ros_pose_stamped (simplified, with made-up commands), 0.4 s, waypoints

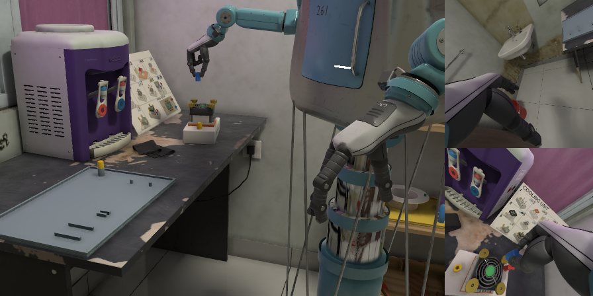R 143 -689 939, 0 0 -100, 62 -78 -1, 4, tips 16 33 124, 16 60 126, 7 45 63. L 350 340 921, 0 0 -100, -100 0 0, 96, tips 15 12 123, 21 -106 124, 4 -106 125. Base. Camera 740 742 1163, -42 -86 -31, -90 43 2
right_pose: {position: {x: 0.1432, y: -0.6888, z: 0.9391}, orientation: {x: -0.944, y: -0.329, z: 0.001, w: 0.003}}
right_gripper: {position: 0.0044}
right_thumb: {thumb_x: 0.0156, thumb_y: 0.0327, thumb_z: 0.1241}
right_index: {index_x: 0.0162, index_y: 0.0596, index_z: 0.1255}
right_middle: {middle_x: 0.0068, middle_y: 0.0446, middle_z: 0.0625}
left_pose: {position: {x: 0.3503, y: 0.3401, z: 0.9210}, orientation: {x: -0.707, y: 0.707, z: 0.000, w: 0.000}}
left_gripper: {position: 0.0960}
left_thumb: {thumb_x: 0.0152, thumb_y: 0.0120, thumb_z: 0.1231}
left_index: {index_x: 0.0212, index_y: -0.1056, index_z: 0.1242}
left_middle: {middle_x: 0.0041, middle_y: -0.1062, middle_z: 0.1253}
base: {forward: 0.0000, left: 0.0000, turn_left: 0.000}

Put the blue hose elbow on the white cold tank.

right_pose: {position: {x: 0.0810, y: -0.7243, z: 0.8767}, orientation: {x: -0.939, y: -0.344, z: -0.002, w: 0.001}}
right_gripper: {position: 0.0000}
right_thumb: {thumb_x: 0.0186, thumb_y: 0.0457, thumb_z: 0.1201}
right_index: {index_x: 0.0179, index_y: 0.0477, index_z: 0.1217}
right_middle: {middle_x: 0.0068, middle_y: 0.0446, middle_z: 0.0624}
left_pose: {position: {x: 0.3503, y: 0.3400, z: 0.9213}, orientation: {x: -0.707, y: 0.707, z: 0.000, w: 0.000}}
